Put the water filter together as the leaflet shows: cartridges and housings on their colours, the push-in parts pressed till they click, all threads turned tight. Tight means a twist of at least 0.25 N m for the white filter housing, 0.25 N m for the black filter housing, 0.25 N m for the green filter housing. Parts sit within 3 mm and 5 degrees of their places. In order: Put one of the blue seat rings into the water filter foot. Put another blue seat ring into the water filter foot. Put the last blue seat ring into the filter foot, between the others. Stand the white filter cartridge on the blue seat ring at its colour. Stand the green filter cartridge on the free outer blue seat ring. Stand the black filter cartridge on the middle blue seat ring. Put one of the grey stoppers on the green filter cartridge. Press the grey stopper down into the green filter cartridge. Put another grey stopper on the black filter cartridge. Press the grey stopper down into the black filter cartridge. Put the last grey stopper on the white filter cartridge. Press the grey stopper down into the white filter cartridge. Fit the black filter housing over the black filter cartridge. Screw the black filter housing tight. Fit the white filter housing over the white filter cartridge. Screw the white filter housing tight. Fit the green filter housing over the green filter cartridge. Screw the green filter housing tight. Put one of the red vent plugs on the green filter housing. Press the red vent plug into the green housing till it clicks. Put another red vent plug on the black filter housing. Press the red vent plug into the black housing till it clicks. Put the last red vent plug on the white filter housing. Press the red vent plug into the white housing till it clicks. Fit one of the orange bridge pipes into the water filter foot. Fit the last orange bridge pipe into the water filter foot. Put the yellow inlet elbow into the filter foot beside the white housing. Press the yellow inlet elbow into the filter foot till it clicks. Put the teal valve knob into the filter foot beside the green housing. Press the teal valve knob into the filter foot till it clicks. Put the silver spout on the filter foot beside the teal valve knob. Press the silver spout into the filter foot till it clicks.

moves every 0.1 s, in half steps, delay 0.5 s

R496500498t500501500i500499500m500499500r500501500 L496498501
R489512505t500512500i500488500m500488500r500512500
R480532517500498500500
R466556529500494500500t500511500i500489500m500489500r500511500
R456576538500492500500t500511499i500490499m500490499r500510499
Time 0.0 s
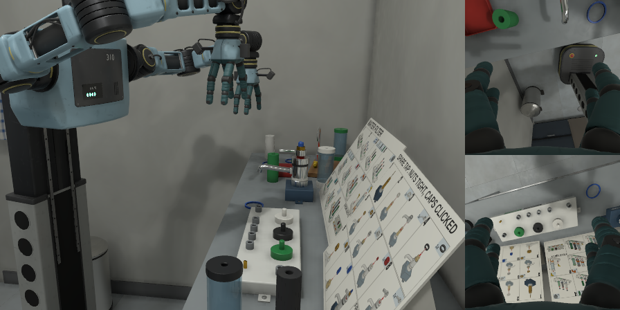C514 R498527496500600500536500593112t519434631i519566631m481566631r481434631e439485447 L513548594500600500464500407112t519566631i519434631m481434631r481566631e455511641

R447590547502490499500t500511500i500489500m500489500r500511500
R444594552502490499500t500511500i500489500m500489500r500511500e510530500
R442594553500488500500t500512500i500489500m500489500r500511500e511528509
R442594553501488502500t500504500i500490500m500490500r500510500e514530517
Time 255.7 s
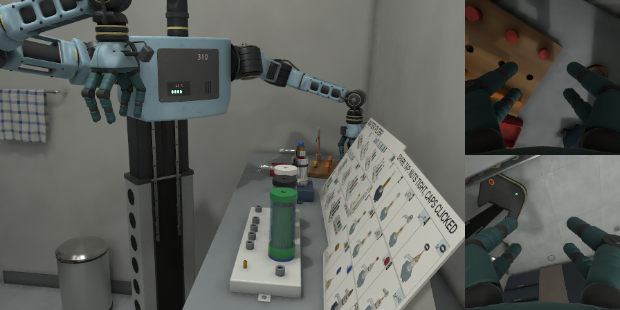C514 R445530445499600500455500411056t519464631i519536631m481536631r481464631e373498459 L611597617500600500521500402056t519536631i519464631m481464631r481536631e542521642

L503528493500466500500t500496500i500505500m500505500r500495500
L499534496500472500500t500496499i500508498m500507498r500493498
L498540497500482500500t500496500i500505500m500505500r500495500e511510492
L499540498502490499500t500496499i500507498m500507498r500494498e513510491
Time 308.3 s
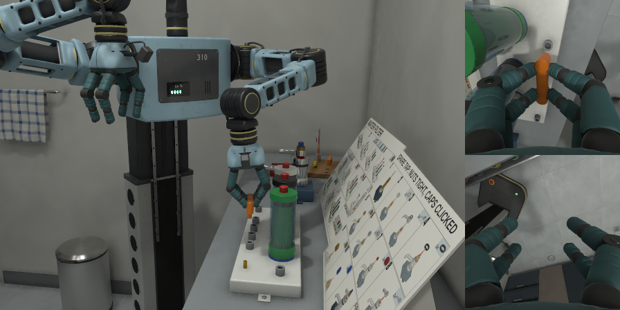C514 R445531445500600500455500411056t519464631i519536631m481536631r481464631e373498459 L511586467510599500401510507007t518511630i519488630m481489630r481512630e551513526

hold
hold
hold
L502498503
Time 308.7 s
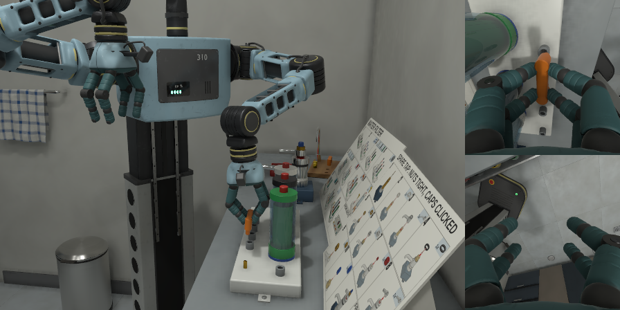C514 R445531445500600500455500411056t519464631i519536631m481536631r481464631e373498459 L511593467510600499401510514007t518511630i519488630m481489630r481512630e550516526

L503498505
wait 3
L501508504498500494500
L503516505496500488500
L503522505
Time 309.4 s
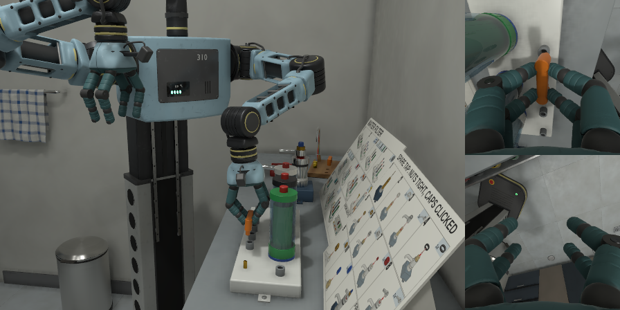C514 R445531445500600500455500411056t519464631i519536631m481536631r481464631e373498459 L511593467510600499401510514007t518511630i519488630m481489630r481512630e551516526

L502522503
L500522503t500467478r500455455
L501520504
L501518504
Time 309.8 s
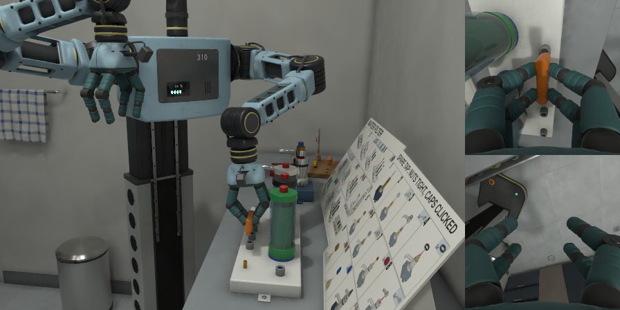C514 R445531445500600500455500411056t519464631i519536631m481536631r481464631e373498459 L511594467511599498402512514007t518511630i519488630m481489630r481512630e551516526

L500514503
L500514503
L500514503
L501518504
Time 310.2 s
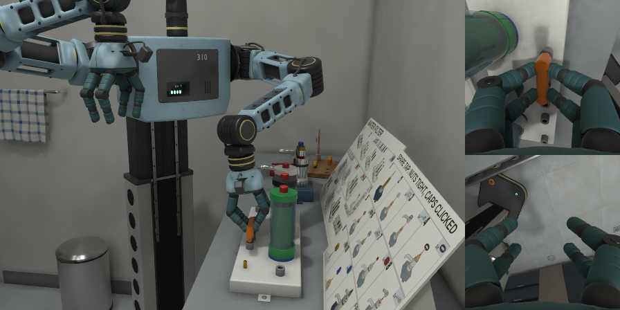C514 R445531445500600500455500411056t519464631i519536631m481536631r481464631e373498459 L512598467515599497402515514007t518511630i519488630m481489630r481512630e549518525

L501524504
L502530503t500466475m500545457r500455458
L502536503
hold
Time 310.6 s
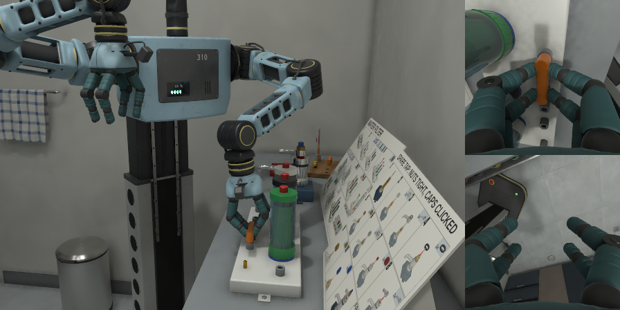C514 R445530445500600500455500411056t519464631i519536631m481536631r481464631e373498459 L512601467515599497402515514006t518511630i519488630m481489630r481511630e548519525

hold
L502524503503500500500
L502514503
L502510503
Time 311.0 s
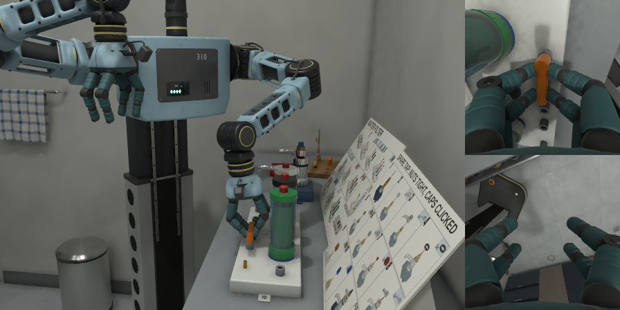C514 R444530446500600500455500411056t519464631i519536631m481536631r481464631e373498459 L512601467515599497402516514006t518511629i519488630m481488630r481511629e548520525

L502506503
hold
L501506504
hold
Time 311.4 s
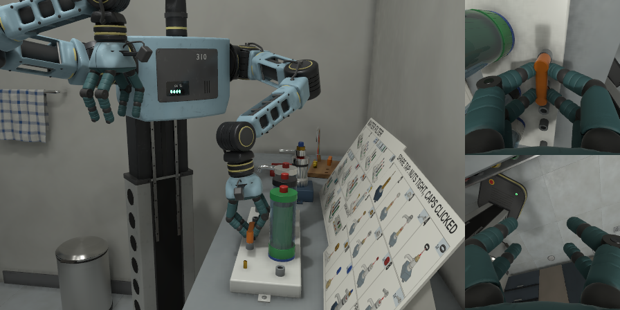C514 R444531445500600500455500411056t519464631i519536631m481536631r481464631e373498459 L512601467516599497402516514006t518511629i519488630m481488630r481511629e548520525

hold
L501500504
L501494504
hold
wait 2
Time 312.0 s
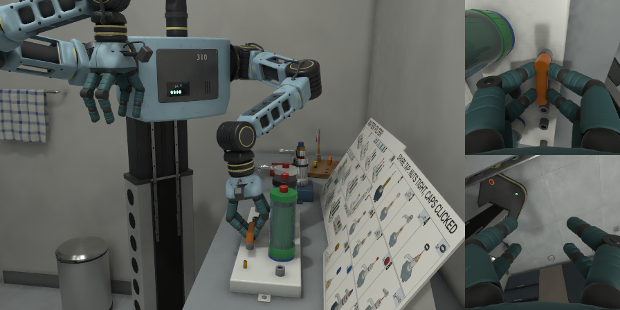C514 R445530445500600500455500411056t519464631i519536631m481536631r481464631e373498459 L512601467515599497402516514006t518511629i519488630m481488630r481511629e548519525

L501496504t500473483i500540470m500539471r500462471
L500498503t500490496i500516493m500515493r500485493
Lt500501500i500499500m500499500r500501500
L500496503t500502500i500497500m500497500r500502500
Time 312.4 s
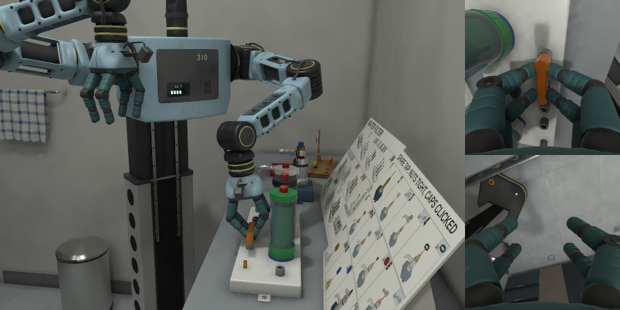C514 R445531445500600501455500411056t519464631i519536631m481536631r481464631e373498459 L512601467515599498402515514006t518511629i519488630m481488630r481511629e548519525

L501488504
L501474504
L500454503500496500500
L500438503500492500500
L500430503500486500500t500501500i500499500r500501500
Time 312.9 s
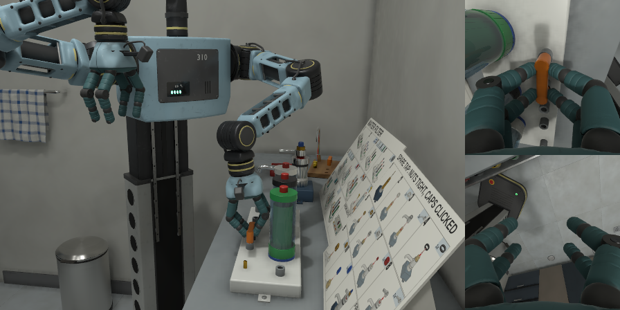C514 R445530445500600500455500411056t519464631i519536631m481536631r481464631e373498459 L512601467515599498402516514011t518513630i519486631m481486630r481513630e548519525

Re502500499 L498426504500480500500t500502501i500498501m500498501r500502501e503458500
L496418508500474500500t500503501r500503501
L496408512499468498500t500503501i500498500m500498501r500503501
L499392523500464497500m500498501
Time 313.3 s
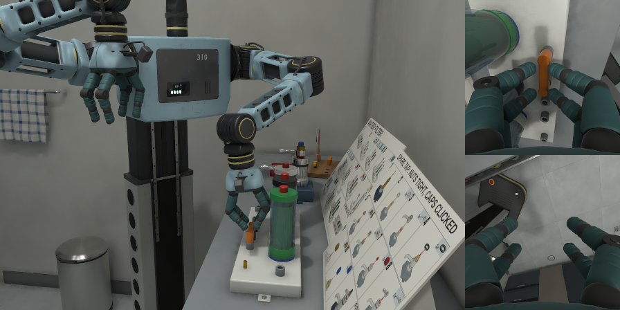C514 R445531445500600500455500411056t519464631i519536631m481536631r481464631e373498459 L512594467515599498402515512012t518514630i519485630m481485630r481514630e550516525

L505382535502458499500i500499500
L519384555502454499500
L532394573502454499500
L547412591502454499500
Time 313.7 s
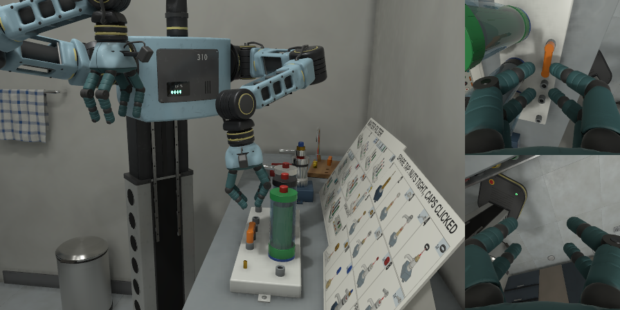C514 R445531445500600500455500411056t519464631i519536631m481536631r481464631e373498459 L511579468516599500401516497017t518516630i519483631m481484631r481516631e551508526

L558432603503452498500
L569452611503452498500
L572468613504452499500
L575480616504454499500
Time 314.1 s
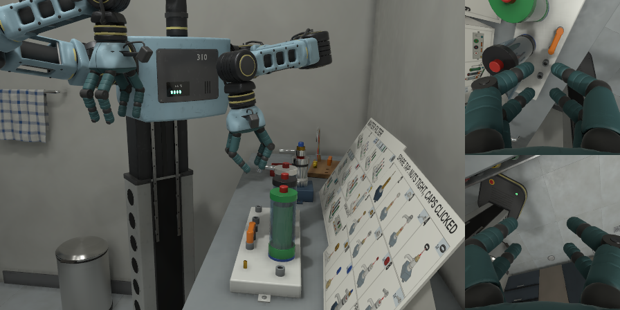C514 R445531445500600501455500411056t519464631i519536631m481536631r481464631e373498459 L514559476516599504406516471019t518517631i519482631m481482631r481517631e556498531

L574490619504452499500
L574500619503452498500
L574506619504452499500e534514635
L574512619504454499500
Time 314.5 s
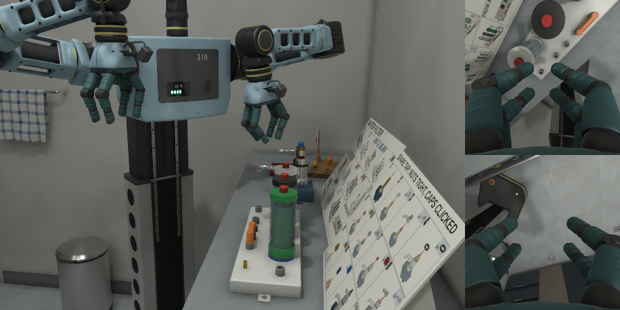C514 R445531445500600501455500411056t519464631i519536631m481536631r481464631e373498459 L525548495515599508418517445019t518517631i519482631m481482631r481517631e568493547

L574514619504454499500
L574518619504454499500
L571522618504452499500
L570524620504452499500
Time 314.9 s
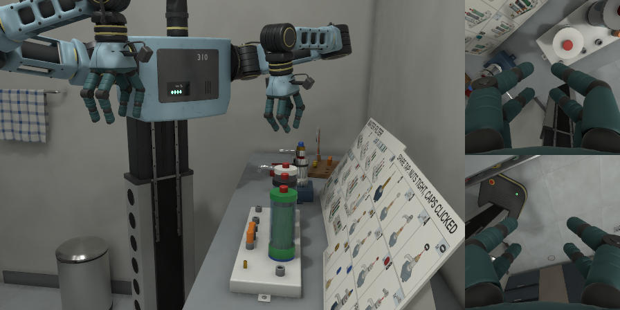C514 R445531445500600501455500411056t519464631i519536631m481536631r481464631e373498459 L539548515512598513437518424019t518517631i519482631m481482631r481517631e577495570

L567526619503452498500
L567530619503454498500
L567532619504454499500
L565534620504454499500
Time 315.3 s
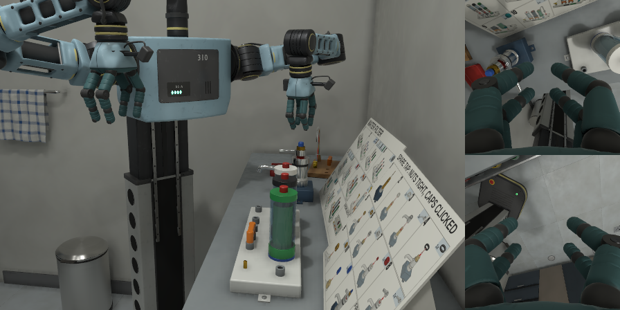C514 R445530445500600501455500411056t519464631i519536631m481536631r481464631e373498459 L552550536507598517461518410019t518517631i519482631m481482631r481517631e578501597

L563534620504454499500
L559536622504454499500
L559538622504454499500e413490571
L558540623503454498500e422466555
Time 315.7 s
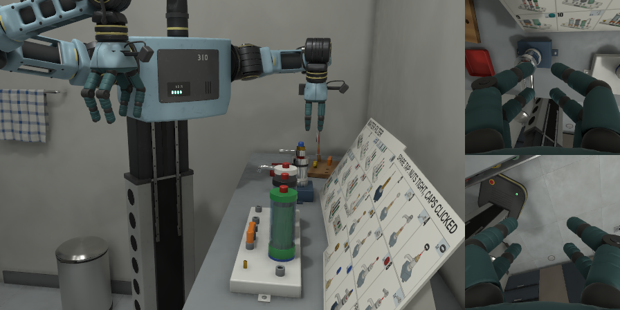C514 R445530445500600501455500411056t519464631i519536631m481536631r481464631e373498459 L565555556502598519489519402019t518517631i519482631m481482631r481517631e567510622

L556540624503454498500e428458544
L554540626503452498500e440470533
L552542625503452498500
L550544626504454499500
